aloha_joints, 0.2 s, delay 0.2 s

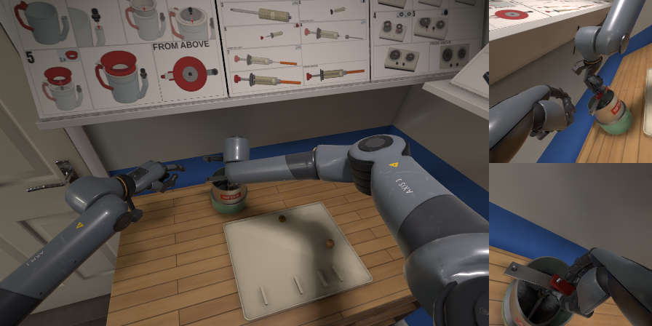R joints 69 46 -91 77 43 -56 95, 733 -198 157, 1 2 -100, 91 -42 0, 28, tips 17 25 123, 26 69 125, 6 69 124, -13 41 61. L joints 34 42 -44 104 44 -34 10, 656 30 249, 31 -31 -90, -63 65 -43, 0, tips 35 -77 94, 29 -110 121, 6 -40 65, -13 -37 60. Torso joints 838. Base. Camera 149 -28 743, 71 -25 -66, -33 -94 0
[0.594, 0.726, -0.762, 1.810, 0.765, -0.597, 0.175, 0.00, 0.035, -0.077, 0.094, 0.029, -0.110, 0.121, 0.006, -0.040, 0.065, -0.013, -0.037, 0.060, 1.211, 0.800, -1.589, 1.350, 0.747, -0.983, 1.654, 0.29, 0.017, 0.025, 0.123, 0.026, 0.069, 0.125, 0.006, 0.069, 0.124, -0.013, 0.041, 0.061, 0.838, 0.000, 0.000, 0.000]

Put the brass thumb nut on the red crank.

[0.594, 0.727, -0.762, 1.810, 0.765, -0.597, 0.175, 0.00, 0.035, -0.077, 0.094, 0.030, -0.110, 0.121, 0.006, -0.040, 0.065, -0.013, -0.037, 0.060, 1.214, 0.807, -1.586, 1.361, 0.749, -0.990, 1.653, 0.30, 0.017, 0.024, 0.123, 0.025, 0.070, 0.125, 0.006, 0.070, 0.124, -0.013, 0.041, 0.066, 0.838, 0.000, 0.000, 0.000]
